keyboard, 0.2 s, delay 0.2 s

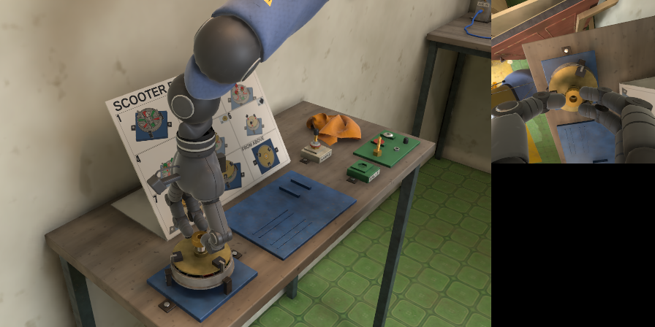R -75 542 657, -1 100 1, -57 -1 82, 20, tips 0 -23 158, 15 19 160, -15 20 160. Base. Camera 642, 0 51 86, 100 -1 0

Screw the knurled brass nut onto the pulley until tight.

> f4 s1 x15
